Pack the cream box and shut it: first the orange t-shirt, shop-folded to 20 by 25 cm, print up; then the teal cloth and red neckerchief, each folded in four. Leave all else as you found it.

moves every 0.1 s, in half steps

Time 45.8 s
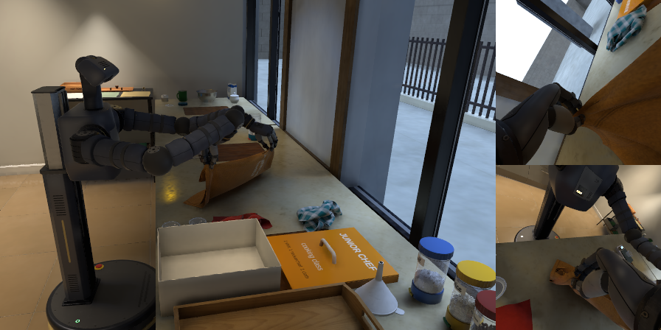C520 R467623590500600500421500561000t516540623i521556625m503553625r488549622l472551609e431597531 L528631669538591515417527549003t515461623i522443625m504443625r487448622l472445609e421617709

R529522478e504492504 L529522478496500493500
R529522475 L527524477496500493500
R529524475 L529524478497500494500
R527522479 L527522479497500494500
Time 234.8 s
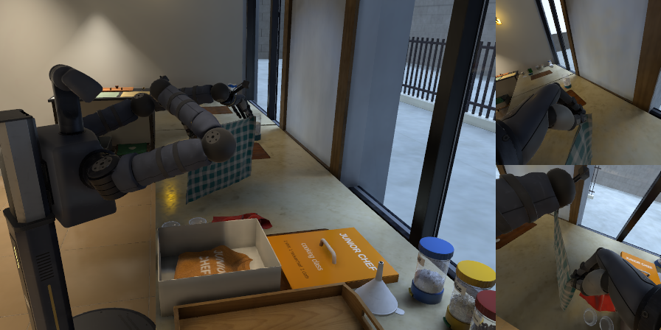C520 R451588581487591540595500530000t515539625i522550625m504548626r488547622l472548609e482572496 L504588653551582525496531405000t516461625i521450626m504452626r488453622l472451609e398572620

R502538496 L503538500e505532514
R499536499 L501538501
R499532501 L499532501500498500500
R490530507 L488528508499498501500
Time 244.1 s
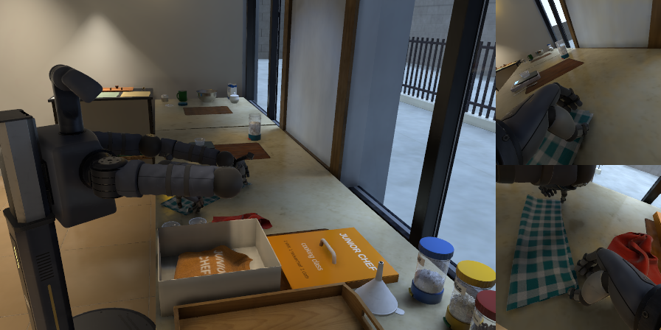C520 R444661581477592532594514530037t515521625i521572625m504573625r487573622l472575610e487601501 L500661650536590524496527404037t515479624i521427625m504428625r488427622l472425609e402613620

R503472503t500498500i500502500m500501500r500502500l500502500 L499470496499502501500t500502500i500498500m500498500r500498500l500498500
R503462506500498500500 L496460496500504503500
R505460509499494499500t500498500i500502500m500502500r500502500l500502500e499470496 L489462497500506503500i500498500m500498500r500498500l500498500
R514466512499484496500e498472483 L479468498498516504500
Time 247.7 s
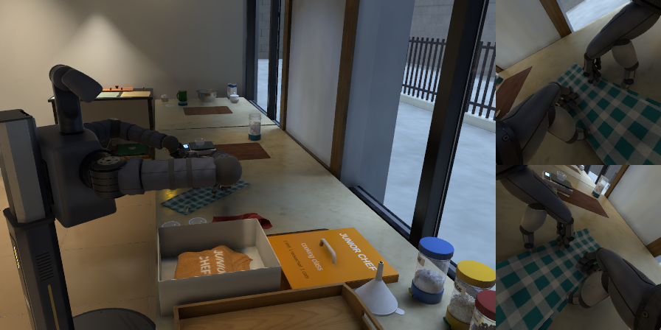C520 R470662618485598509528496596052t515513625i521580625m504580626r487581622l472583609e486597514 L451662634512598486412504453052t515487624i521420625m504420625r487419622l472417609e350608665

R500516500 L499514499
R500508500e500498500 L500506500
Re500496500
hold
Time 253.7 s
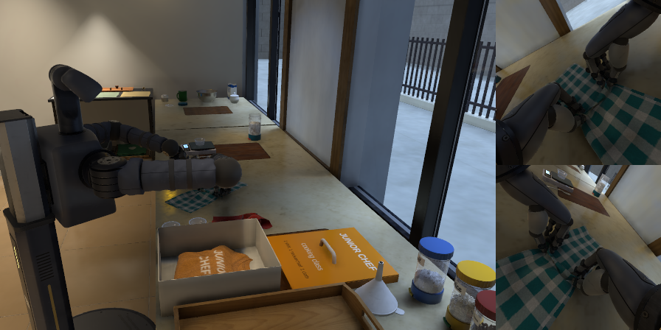C520 R470665618485598509528496596002t515543624i522556627m504564625r487553622l473555609e486599514 L451665634512598486412504453002t515461624i521447626m504441624r487450622l473449609e350611664

R500470500 L500470503
R500462500 L499462501m500501500
R500460497m500497499 L499458499
R501458499 L500458500
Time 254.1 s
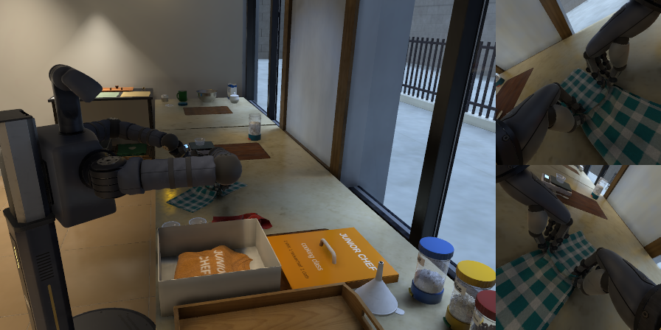C520 R470657618485598509528496596002t515543624i522557627m504564625r487553622l473555609e486596513 L451658634512598486412504453002t515461624i521447626m504442624r487450621l473449609e350607665

R500458500 L500458500
R500458500 L499458501
R500458500 L497458500
R501458499e497474497 L500458500e501472499
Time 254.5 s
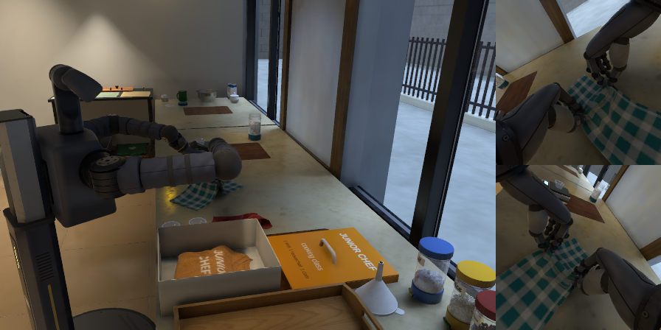C520 R470650618485598509528496596002t515543624i522557627m504564625r487553622l473555609e486592512 L450650634512598486412504453002t515461624i521447626m504442624r487450621l473449609e350603665

R501458499i498487495 L500458500
R501458499 L500458500
R500458500 L500458500
R500458500 L499460501
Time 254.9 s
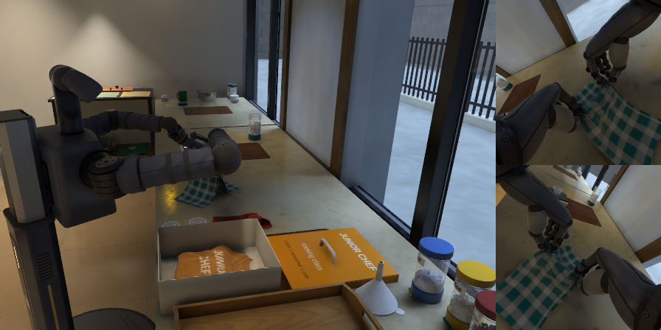C520 R470640619485598509528496596002t515543624i522557627m504564625r487553622l473555609e485587512 L451641634512598486412504453002t515461624i521447626m504442624r487450621l473449609e350598665

R500460500 L500458500
R500458500 L500458500
R501458499 L499458499
R500458500 L499458501
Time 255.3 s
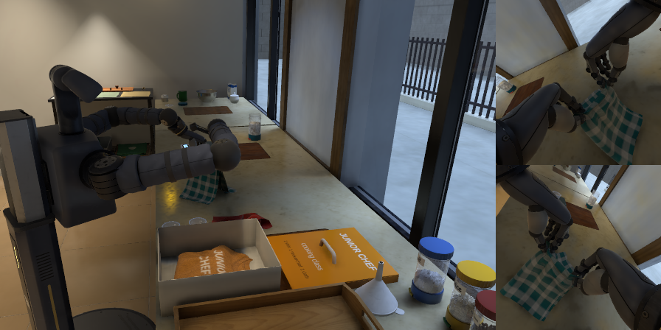C520 R470632619485598509528496596002t515543624i522557627m504564625r487553622l473555609e485584511 L451632634512598486412504453002t515461624i521447626m504442624r487450621l473449609e350594665

R500458500e496478498 L499458501
R500458500e494476500 L500458500
R501458499 L500458500e502470496
R501458499 L499458501e502474496
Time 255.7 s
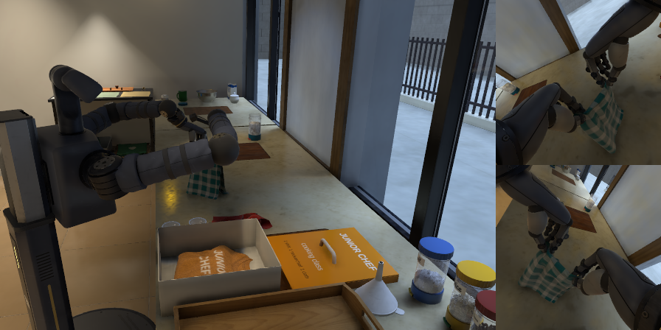C520 R470622619485598509528496596002t515543624i522557627m504564625r487553622l473555609e484580511 L451622634512598486412504453002t515461624i521447626m504442624r487450621l473449609e351589664

R499458499 L500458500e502476496
R500458500 L500458500e504482496
R500458500 L499460501e504484496
R500462500 L497462500e502482496
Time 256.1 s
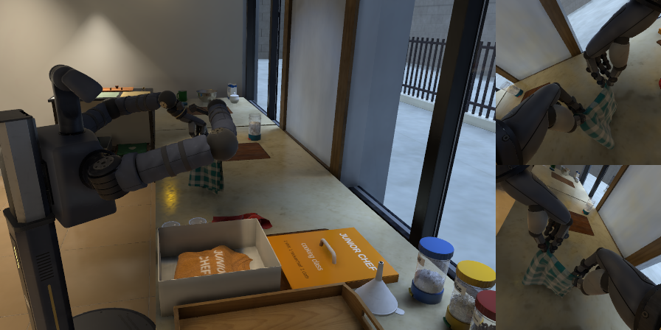C520 R470614619485598509528496596002t515543624i522557627m504564625r487553622l473555609e483576512 L451614634512598486412504453002t515461624i521447626m504442624r487450621l473449609e351585663

R500466500 L499466499
R501472499 L500472500
R501482499 L500482500
R500492500 L499490501
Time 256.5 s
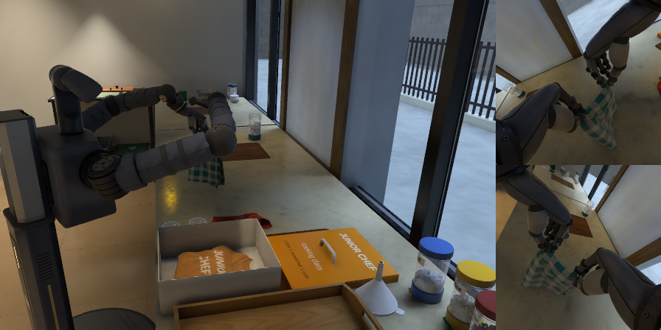C520 R470607618485598509528496596002t515543624i522557627m504564625r487553622l473555609e482574512 L451608634512598486412504453002t515461624i521447626m504442624r487450621l473449609e352582663

R500496500 L499496501
hold
hold
hold
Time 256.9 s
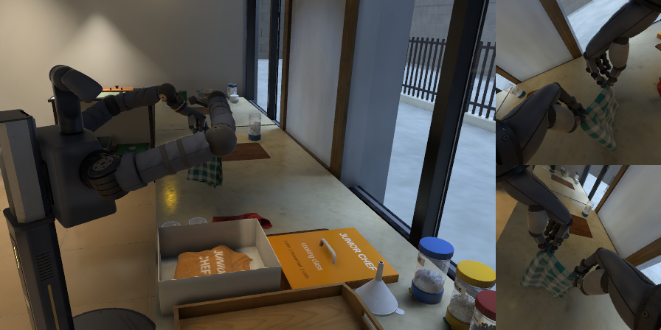C520 R470606619485598509528496596002t515543624i522557627m504564625r487553622l473555609e482574512 L451607634512598486412504453002t515461624i521447626m504442624r487450621l473449609e352582663

hold
hold
hold
hold
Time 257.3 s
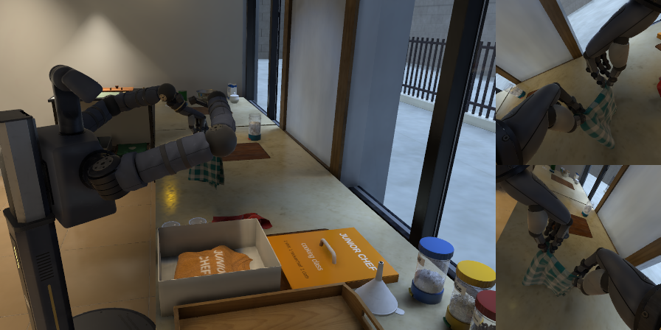C520 R470606619485598509528496596002t515543624i522557627m504564625r487553622l473555609e482574512 L451607634512598486412504453002t515461624i521447626m504442624r487450621l473449609e352582663

hold
hold
hold
hold
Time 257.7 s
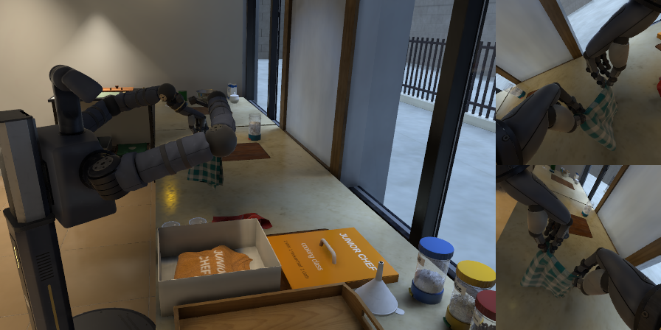C520 R470606619485598509528496596002t515543624i522557627m504564625r487553622l473555609e482574512 L451607634512598486412504453002t515461624i521447626m504442624r487450621l473449609e352582663

hold
hold
hold
hold
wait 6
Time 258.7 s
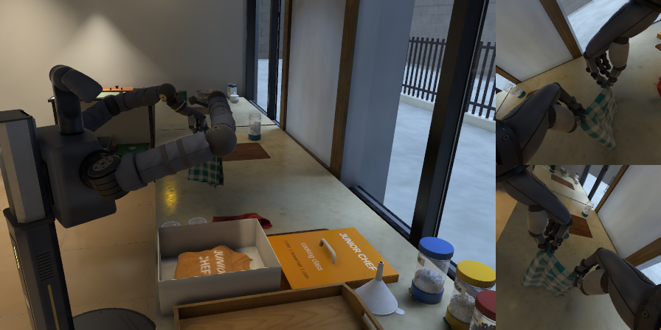C520 R470606618485598509528496596002t515543624i522557627m504564625r487553622l473555609e482574512 L451607634512598486412504453002t515461624i521447626m504442624r487450621l473449609e352582663

R500492494500498500500 L499492496500498500500
R500482489 L499482487
R502472482500496500500 L498470477500496500500
R501464475500494500500 L496464470500494500500
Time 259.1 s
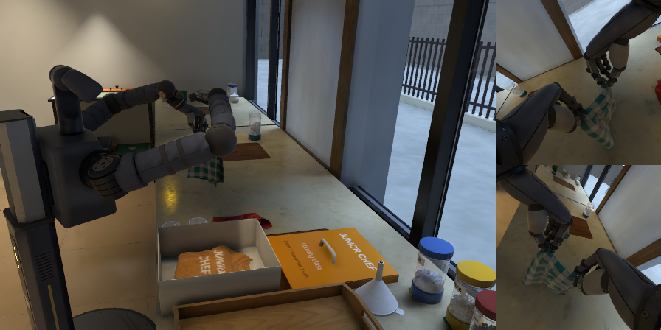C520 R470602616484598508525496597002t515543624i522557627m504564625r487553622l473555609e482573511 L450603631513598486413504451002t515461624i521447626m504442624r487450621l473449609e353580662

R499460470500492500500 L495460466500494500500
R499460467500492500500 L495458463500492500500
R499464465500492500500 L497462459501492501500
R499468462499492501500 L497466456501492501500
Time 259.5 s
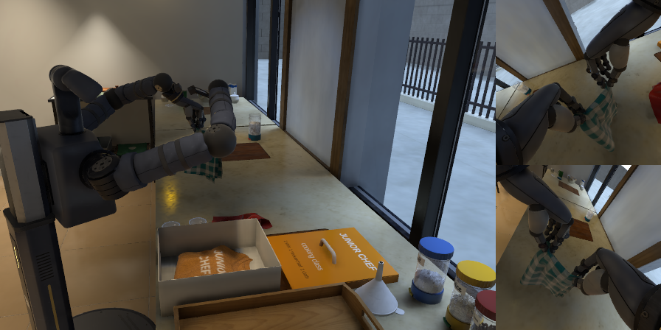C520 R470594609484598508520495598002t515543624i522557627m504564625r487553622l473555609e482572506 L450595623513598488416504446002t515461624i521447626m504442624r487450621l473449609e357574658

R501472460499490501500e498492472 L495472455499492501500
R501474460500490500500 L494476453499490501500
R500476459500490500500 L495476452500490500500
R501478458500490500500 L496476449500490500500e520464472
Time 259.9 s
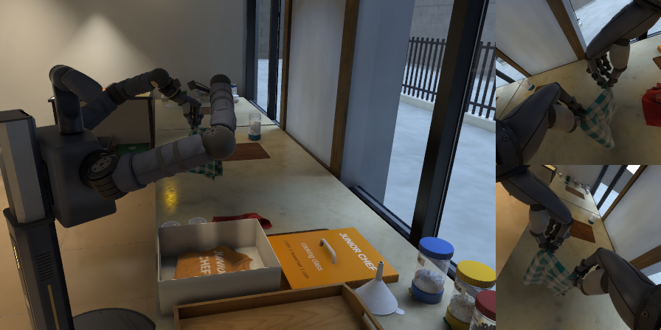C520 R470589600483598507513496599002t515543624i522557627m504564625r487553622l473555609e482571499 L449589613514598488420504440002t515461624i521447626m504442624r487450621l473449609e362567654

R501480455499488501500 L496478446500490500500
R500482453499488501500 L494480445500490500500
R500484453499490499500 L494484445500490500500
R501486452499490499500 L494486445499490501500
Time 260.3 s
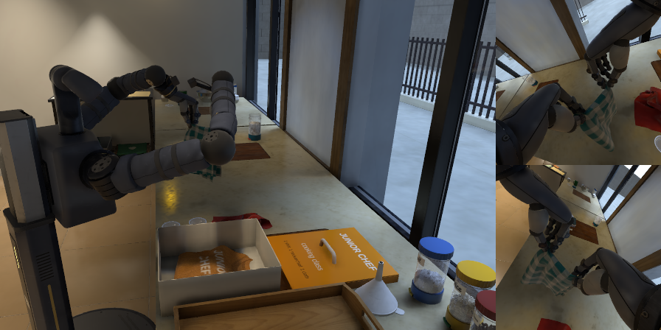C520 R470586591483598505506496600002t515543624i522557627m504564625r487553622l473555609e482573493 L448586603515598489424504435002t515461624i521447626m504442624r487450621l473449609e367560647

R501490455499490501500 L494488445500490503500
R501494458499490501500 L494492450501492501500
R501496466500492500500 L495496460500494500500
R501498477 L496498473500496500500
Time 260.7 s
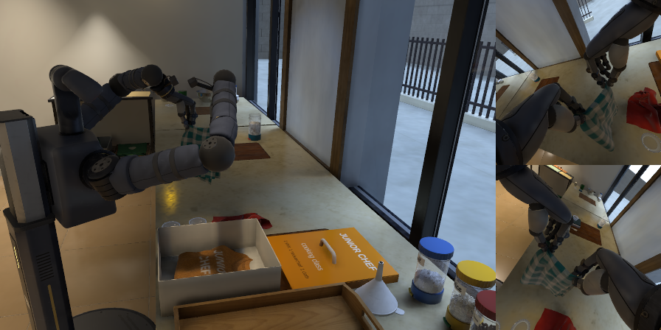C520 R470584582483598504499496600002t515543624i522557627m504564625r487553622l473555609e481575486 L447584591515598490429504430002t515461624i521447626m504442624r487450621l473449609e372556640

R500500489 L496500487
L499500496
hold
hold
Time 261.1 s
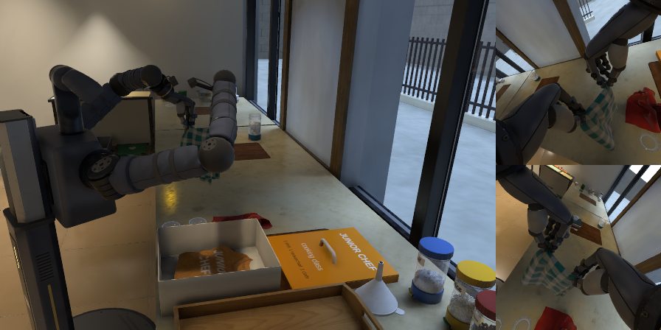C520 R470584581482598503499496600002t515543624i522557627m504564625r487553622l473555609e481575485 L447584590515598491429504429002t515461624i521447626m504442624r487450621l473449609e373555639

hold
B500500496
B500500488
L499500501 B500500477
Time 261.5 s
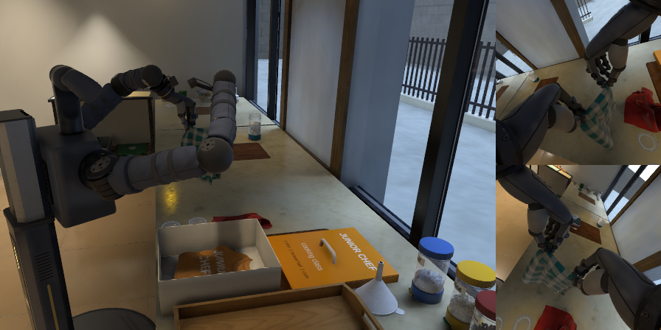C520 R471584578483598504501496600002t515543624i522557627m504564625r487553622l473555609e481575483 L448584588514598490428504431002t515461624i521447626m504442624r487450621l473449609e374555639

B500500467
L500500497 B500500457
R502500496 B500500449
L500498497 B500500441
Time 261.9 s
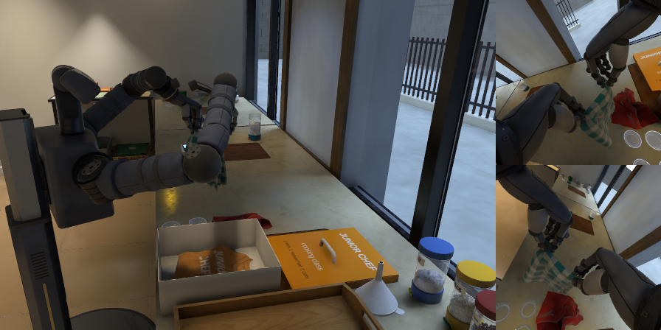C520 R476584565483598506512496599002t515543624i522557627m504564625r487553622l473555609e474575468 L454584577513598489420504440002t515461624i521447626m504442624r487450621l473449609e387555635

B500500435
B500500429
L499500499 B500500424
B500500420
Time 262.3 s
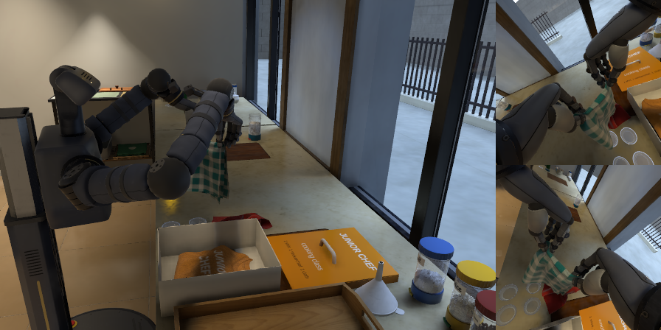C520 R480584539485598509532496595002t514543624i522557627m504564625r487553622l473555609e458575445 L461584555511598486410504457002t515461624i521447626m504442624r487450621l473449609e408555626

R500498497 B500500419
B500500418
B500500419
B500500421
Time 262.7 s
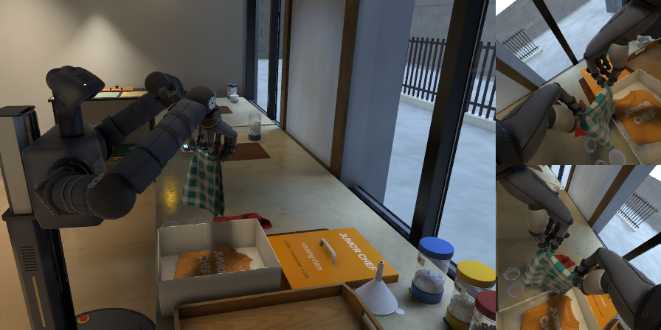C520 R478584508487598513554496584002t514543624i522557627m504564625r487553622l473555609e434576422 L464584528507598484402504480002t515461624i521447626m504442624r487450621l473449609e429555610

B500500425
B500500429
B500500435
B500500443
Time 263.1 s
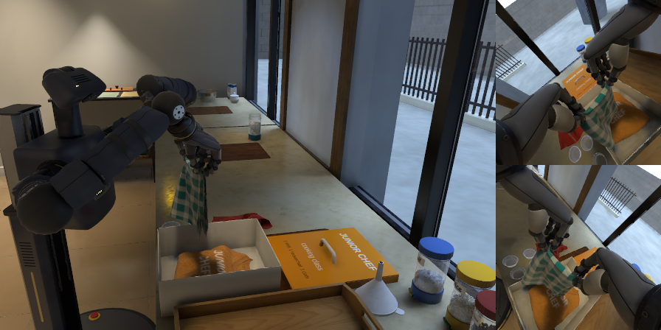C520 R468584479491598515572496569002t514544624i522556627m504564625r487553622l473555609e409576407 L460584503503598483400504504002t515461624i521447626m504442624r487450621l473449609e443555592

R501500501 B500500451
B500500460
L501500504 B500500469
R500500503 B500500479
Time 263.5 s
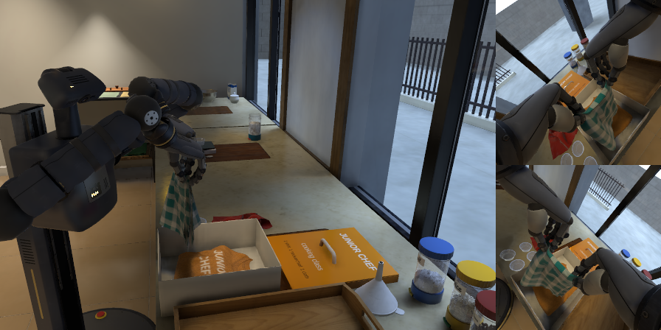C520 R462584467492598516579496561002t514544624i522556627m504564625r487553622l473555609e393576402 L456584491501598483401504515002t515461624i521447626m504442624r487450621l473449609e450555581

B500500489
R501500504 L500498506
R503498503
hold
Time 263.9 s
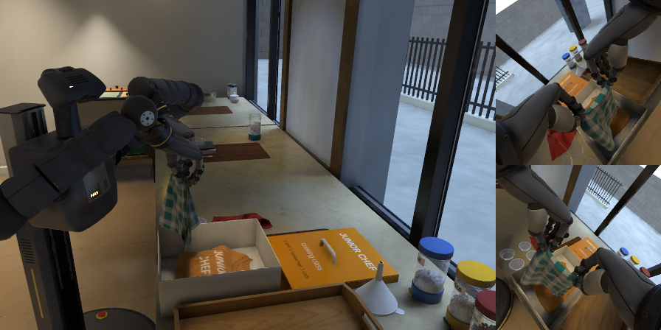C520 R461584466492598516580496560002t514544624i522556627m504564625r487553622l473555609e391575401 L455584490501598483401504516002t515461624i521447626m504442624r487450621l473449609e451555579

L500500500
R499500499
hold
hold
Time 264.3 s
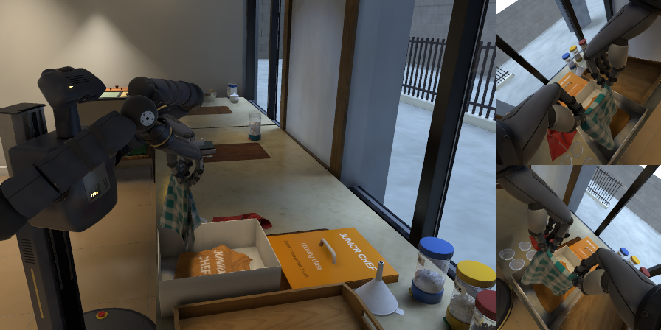C520 R461584466492598516580496560002t514544624i522556627m504564625r487553622l473555609e391575401 L455584490501598483401504516002t515461624i521447626m504442624r487450621l473449609e451555579

hold
hold
hold
hold
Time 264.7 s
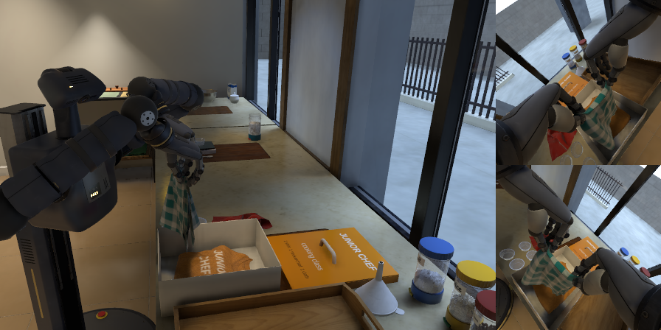C520 R461584466492598516580496560002t514544624i522556627m504564625r487553622l473555609e391575401 L456584490501598483401504516002t515461624i521447626m504442624r487450621l473449609e451555579

hold
hold
hold
hold
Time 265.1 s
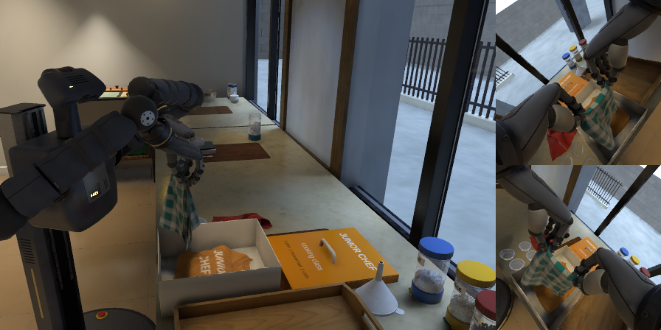C520 R461584466492598516580496560002t514544624i522556627m504564625r487553622l473555609e391575401 L456584490501598483401504516002t515461624i521447626m504442624r487450621l473449609e451555579

hold
hold
hold
hold
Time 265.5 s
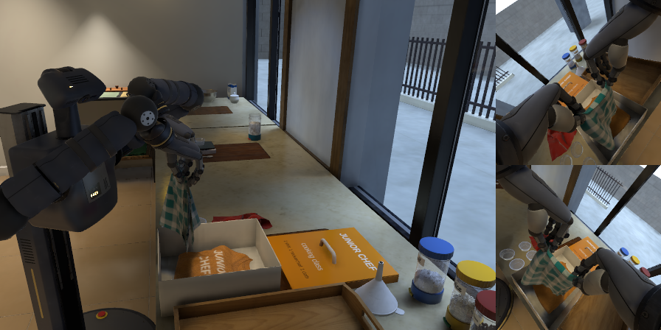C520 R461584466492598516580496560002t514544624i522556627m504564625r487553622l473555609e391575401 L456584490501598483401504516002t515461624i521447626m504442624r487450621l473449609e451555579

hold
hold
hold
hold
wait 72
